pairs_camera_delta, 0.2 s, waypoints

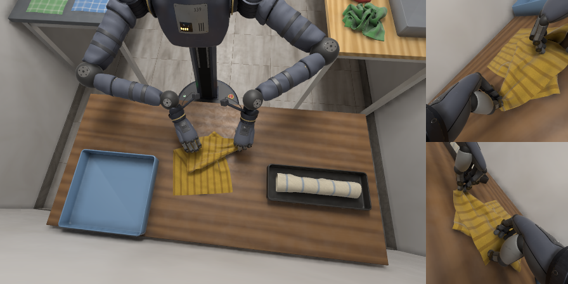R -79 2 895, 13 48 87, 47 74 -48, 38, tips 15 20 124, 21 73 125, 4 74 125, -13 74 121, -28 76 109. L 108 7 878, 2 35 94, 24 -91 34, 0, tips 14 -39 125, 18 -52 126, 3 -53 125, -12 -47 122, -27 -49 110. Base. Camera 877, -3 -32 -95

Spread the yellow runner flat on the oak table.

R: position x=-4 y=-2 z=+17 rotation rx=-0.3 ry=+0.1 rz=+0.0 grip=+1 thumb thumb_x=+1 thumb_y=-1 thumb_z=+0 index index_x=+0 index_y=+0 index_z=+0 middle middle_x=+0 middle_y=-1 middle_z=+0 little little_x=+0 little_y=+0 little_z=+0 | L: position x=-5 y=-8 z=+3 thumb thumb_x=+3 thumb_y=-24 thumb_z=-10 index index_x=+1 index_y=+15 index_z=-6 middle middle_x=+1 middle_y=+6 middle_z=-3 little little_x=+0 little_y=+0 little_z=+0 | base forward=+0 left=+0 turn_left=+0.0
